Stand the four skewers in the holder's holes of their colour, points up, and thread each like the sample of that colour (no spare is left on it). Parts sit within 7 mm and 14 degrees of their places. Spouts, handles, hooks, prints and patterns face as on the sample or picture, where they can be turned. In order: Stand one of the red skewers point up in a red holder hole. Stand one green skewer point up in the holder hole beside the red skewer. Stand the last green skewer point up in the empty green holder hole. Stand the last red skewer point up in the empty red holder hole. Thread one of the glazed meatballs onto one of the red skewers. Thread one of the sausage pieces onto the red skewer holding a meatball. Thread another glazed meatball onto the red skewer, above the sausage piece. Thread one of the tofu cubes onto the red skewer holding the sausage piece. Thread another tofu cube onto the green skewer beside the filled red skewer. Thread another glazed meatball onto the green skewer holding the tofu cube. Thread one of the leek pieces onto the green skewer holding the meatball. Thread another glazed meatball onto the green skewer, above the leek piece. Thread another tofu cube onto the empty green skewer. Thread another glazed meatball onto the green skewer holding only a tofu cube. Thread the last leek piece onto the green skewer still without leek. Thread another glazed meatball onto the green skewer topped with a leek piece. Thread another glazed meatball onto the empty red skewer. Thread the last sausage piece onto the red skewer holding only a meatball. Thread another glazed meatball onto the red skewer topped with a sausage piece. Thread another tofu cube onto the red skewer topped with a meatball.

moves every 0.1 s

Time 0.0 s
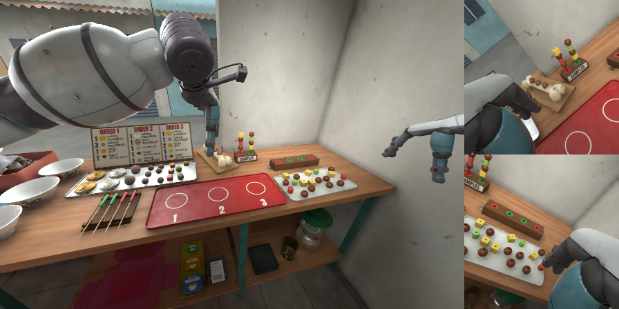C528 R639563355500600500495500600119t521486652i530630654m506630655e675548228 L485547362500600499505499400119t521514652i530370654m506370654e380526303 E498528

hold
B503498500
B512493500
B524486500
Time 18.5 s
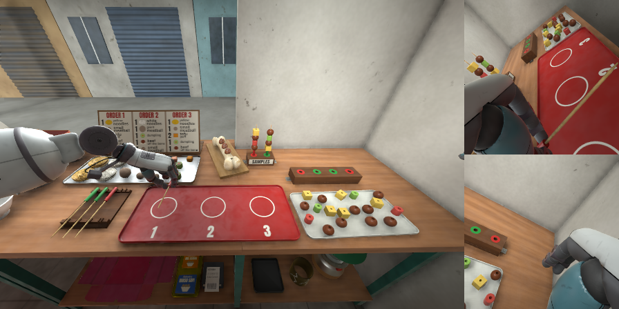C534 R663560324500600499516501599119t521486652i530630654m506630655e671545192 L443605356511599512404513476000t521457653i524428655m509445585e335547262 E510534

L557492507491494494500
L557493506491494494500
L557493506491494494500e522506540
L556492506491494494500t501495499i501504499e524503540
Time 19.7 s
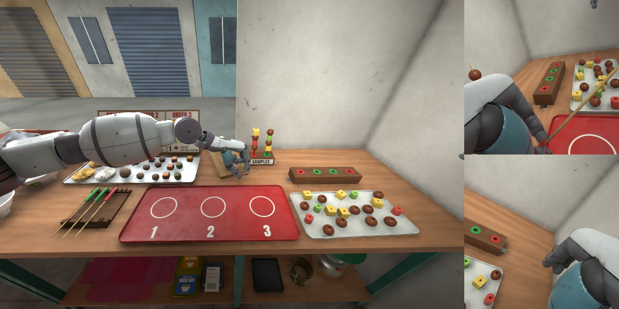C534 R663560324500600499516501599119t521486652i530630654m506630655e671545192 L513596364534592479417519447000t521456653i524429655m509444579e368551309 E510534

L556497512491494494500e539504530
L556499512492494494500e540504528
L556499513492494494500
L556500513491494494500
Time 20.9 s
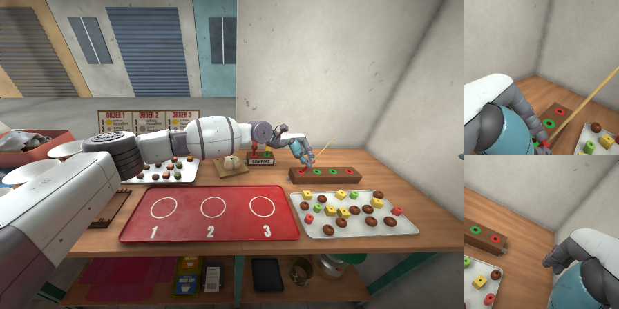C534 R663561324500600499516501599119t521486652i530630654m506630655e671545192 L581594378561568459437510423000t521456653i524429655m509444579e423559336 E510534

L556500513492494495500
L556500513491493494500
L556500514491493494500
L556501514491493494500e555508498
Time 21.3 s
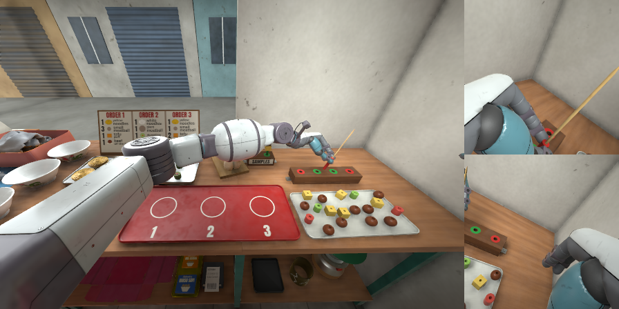C534 R663560324500600499516501599119t521486652i530630654m506630655e671545192 L604592383569557455443504418000t521456653i524429655m509444579e444564338 E510534

L556500513492493495500
L555500513492493495500t503493499
L554502513492493494500
L547506512493494495500
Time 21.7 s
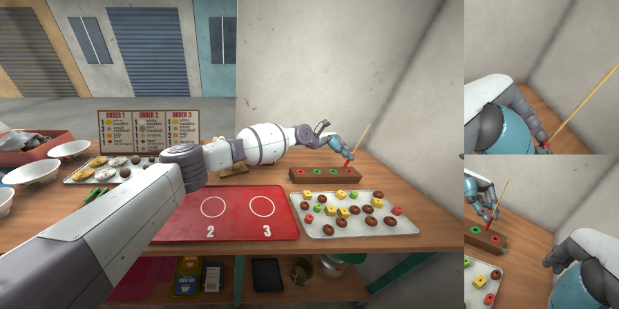C534 R663560324500600499516501599119t521486652i530630654m506630655e671545192 L626592388576546455450498413000t522456654i524429655m509444579e468568335 E510534

L535511509495495496500e541507488
L520513506497496498500e524501493
L507513504e511499498
L501509502e502500499
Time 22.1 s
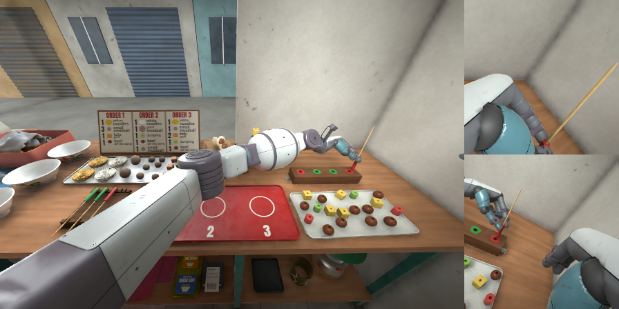C534 R663560324500600499516501599119t521486652i530630654m506630655e671546192 L634597390579543456453495412000t522456654i524429655m509444579e480570331 E510534

L499504502t501495498i501505498e499499500
L500501500t500497499i500503499m500501502e499499500
Lm500501504e499499500
Lm500501505
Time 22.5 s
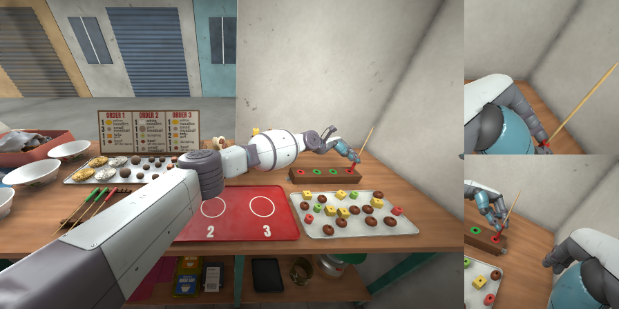C534 R663561324500600500516500599119t521486652i530630654m506630655e671546192 L634598390579543456453496412000t522457654i524428655m509445582e480570332 E510534

hold
L499502500502500500500
L498504500503500499500
L498506500503500499500
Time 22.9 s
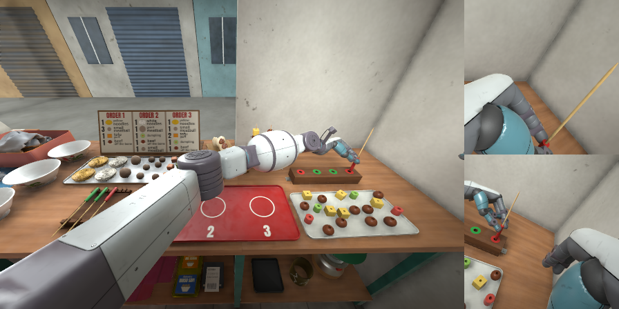C534 R663561324500600500516500599119t521486652i530630654m506630655e671546192 L634599390579543457453498412000t522457654i524428655m509445584e480571332 E510534

L498508501
L499507501501500500500
L500507500
hold
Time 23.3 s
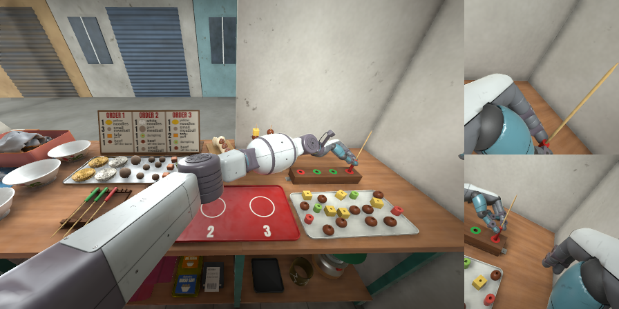C534 R663561324500600500516501599119t521486652i530630654m506630655e671546192 L633601390579544458453499412000t522457654i524428655m509445584e480573331 E510534

hold
hold
hold
L500504500
L500508500
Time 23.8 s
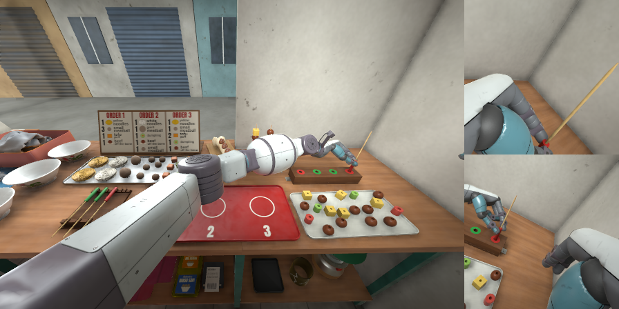C534 R663561324500600500516500599119t521486652i530630654m506630655e671546192 L633602390579544458453499412000t522457654i524428655m509445584e480573331 E510534

L500514500
L500516500
L500515500
L500510500
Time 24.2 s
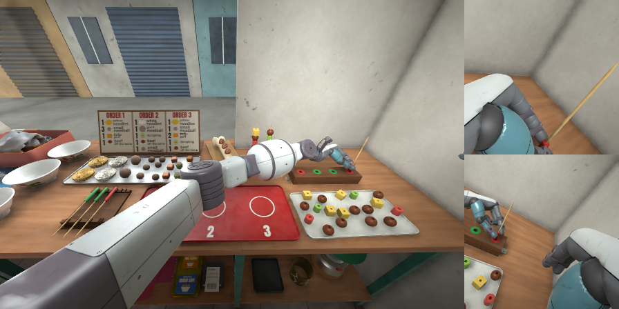C534 R663561324500600500516501599119t521486652i530630654m506630655e671546192 L633608390579544458453499412000t522457654i524428655m509445584e481578329 E510534

L500506500
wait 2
Lt500497499m500500501
Lt500499500i500501500
Lt500501500i500499500m500500499
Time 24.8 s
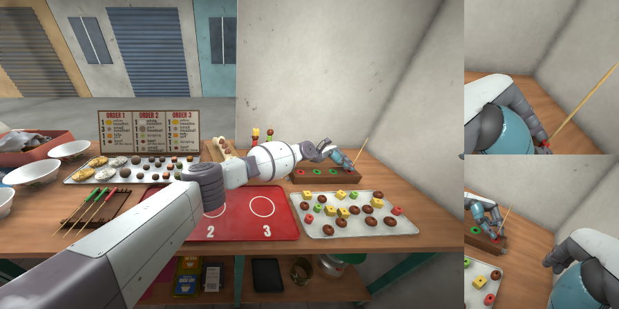C534 R663561324500600500516500599119t521486652i530630654m506630655e671546192 L633609390579544458453499412000t522457654i524428655m509445585e481579329 E510534

Lm500500499
Lt500501500i500499500
Lt500501500i500499500
Lt500503500i499497500
L500499500t500504500i499495500m500500502
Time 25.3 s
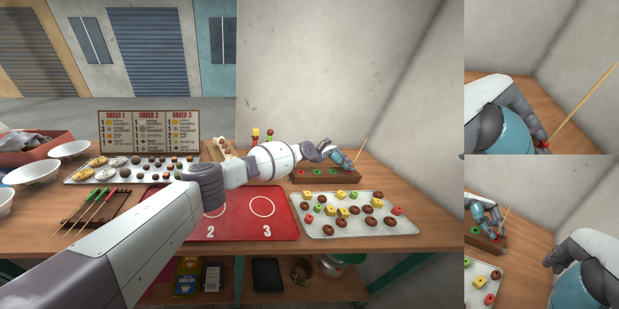C534 R663561324500600500516500599119t521486652i530630654m506630655e671546192 L633609390579544458453499412004t522460654i524425655m509445584e481579329 E510534

Lm500500503
Li500498500m500499504
Lm500500503
Lm500500503
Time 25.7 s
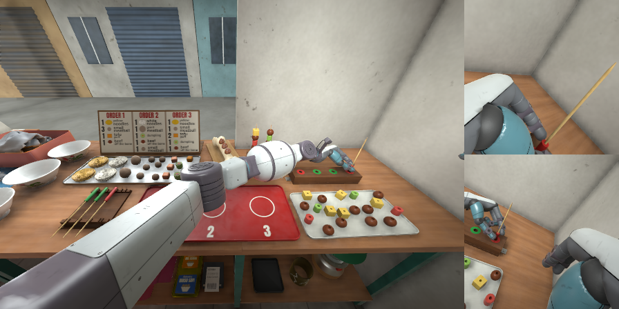C534 R663561324500600500516500599119t521486652i530630654m506630655e671546192 L633609390579544458453499412008t521462654i524422655m509445588e481579329 E510534

Lm500500503
Lm500500503
hold
Lm500500502
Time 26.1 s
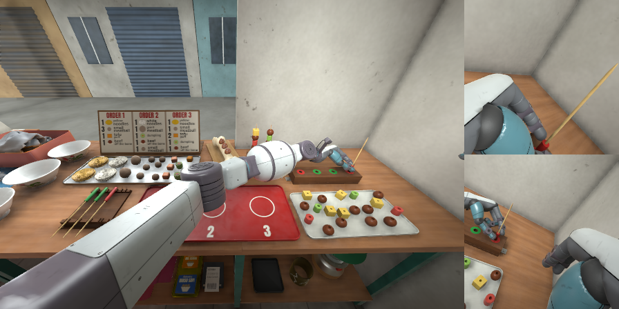C534 R663561324500600500516500599119t521486652i530630654m506630655e671546192 L633609390579544458453499412008t522462654i524422655m509445592e481579329 E510534

Lm500501502
L496500502
L491499505e491497504
L481497507
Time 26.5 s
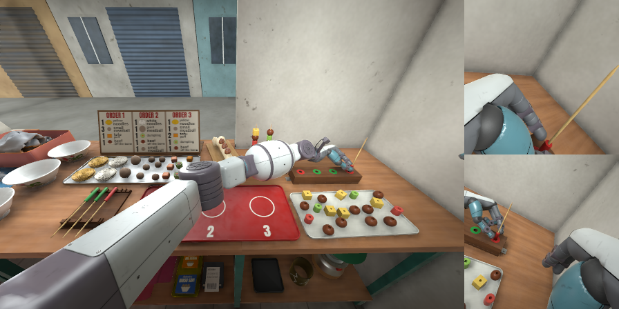C534 R663560324500600500516500599119t521486652i530630654m506630655e671546192 L631608391579544458453499412007t522462654i524422655m509446593e480578329 E510534

L471496506502501501500
L460496499504503502500
L454497491506504504500
L449497483507505505500e439484513
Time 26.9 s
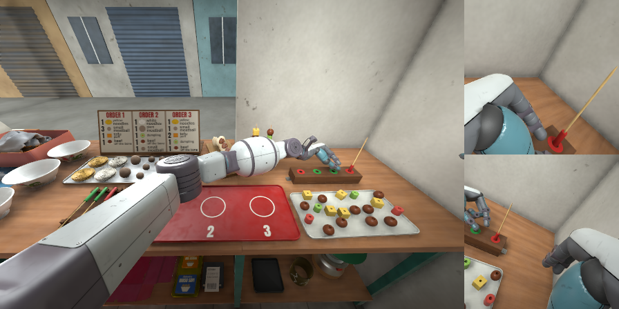C534 R663560324500600500516500599119t521486652i530630654m506630655e671546192 L615607390576550459451503413007t522462654i524422655m509446593e463576333 E510534

L447497479508506505500e438480511
L446499477508506505500e439480507
L446500477508506506500e441482503
L447498478509507506500e444483500
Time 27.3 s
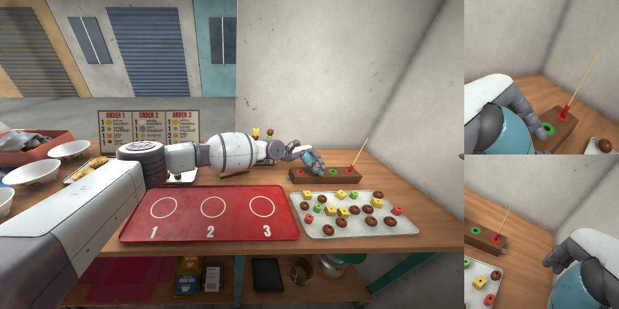C534 R663560324500600500516500599119t521486652i530630654m506630655e671546192 L594607381570560460445509417007t522462654i524422655m509446593e439567337 E510534

L446499477509507506500e446484497
L446498477508507506500e447484494
L446498477508506506500e447486491
L446499479508506506500e449488489
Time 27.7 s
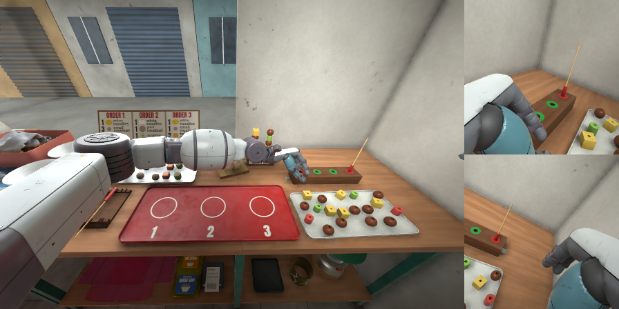C534 R663561324500600500516500599119t521486652i530630654m506630655e671546192 L572607372562569463438515423007t522462654i524422655m509446593e417559335 E510534

L446500481508506506500e451490487
L445499485508507506500e452492484
L444500488508507506500e453495482
L443499492508506506500e455497480
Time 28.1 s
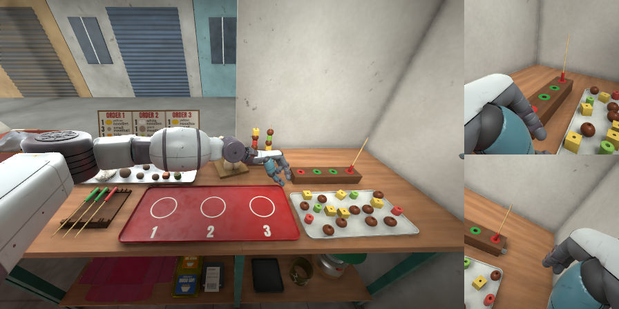C534 R663560324500600500516500599119t521486652i530630654m506630655e671546192 L549607366554578467431518430007t522462654i524422655m509446593e398555328 E510534

L443500494508506506500e455497478
L443499495509506506500e456496476
L442500494509506506500e457497474
L442499494508506506500e458497472
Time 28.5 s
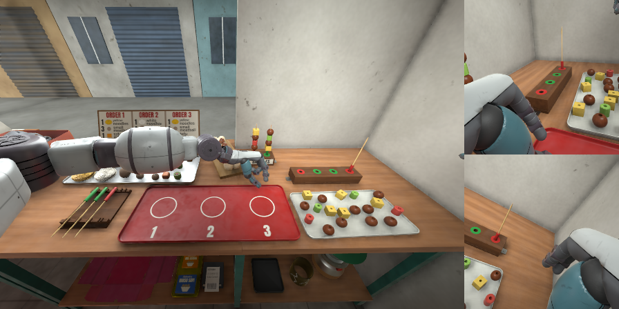C534 R663560324500600500516500599119t521486652i530630654m506630655e671546192 L526607364545585474425521438007t522462654i524422655m509446593e380553318 E510534

L442499494508506506500e459497470
L443499494508506506500e461496469
L443500494508506506500e463496468
L443500495508506506500e465496467
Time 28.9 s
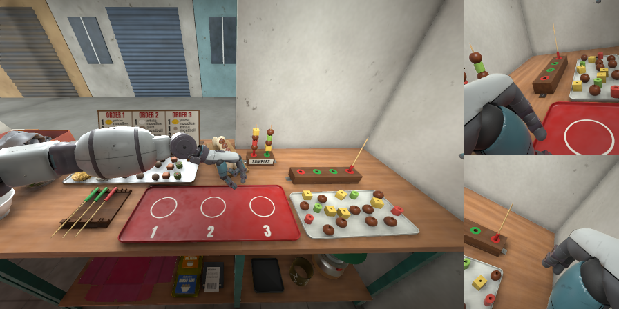C534 R663560324500600500516500599119t521486652i530630654m506630655e671546192 L506607362538591480419522445007t522462654i524422655m509446593e364552306 E510534

L442500494508506506500e466496465
L442500494508506506500e468496464
L442500494509506506500e469496462
L442500495509506506500e471494462
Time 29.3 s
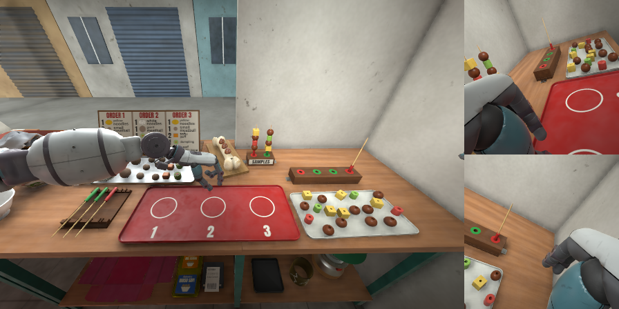C534 R663561324500600500516500599119t521486652i530630654m506630655e671546192 L480608359528595491413521455007t522462654i524422655m509446593e351551291 E510534

L442500494508506506500e473495461
L442500494508506506500e475493461
L442500494508506506500
L442501494508506506500
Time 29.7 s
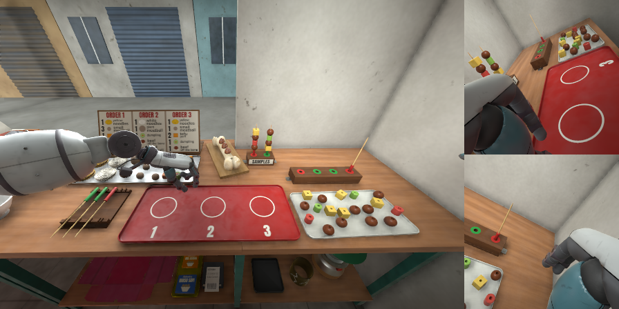C534 R663560324500600500516500599119t521486652i530630654m506630655e671546192 L459608357522598499409520463007t522462654i524422655m509446593e340548275 E510534

L442500494508506506500
L442501494508505506500
L442500495509505506500
L442500494508505506500
